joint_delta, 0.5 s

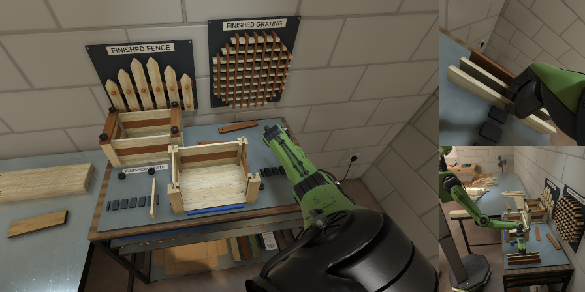R joints 21 40 52 -84 99, 401 -613 905, 0 0 -100, -45 -89 0, 5, tips 15 36 124, 24 57 125, 6 57 124, -10 41 58. Torso joints 863. Base. Head -35 47. Camera 115 -46 1618, 56 -39 -73, -58 -82 0

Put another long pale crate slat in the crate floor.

R504508528459487495t501511497i499495499m500495498r500501499
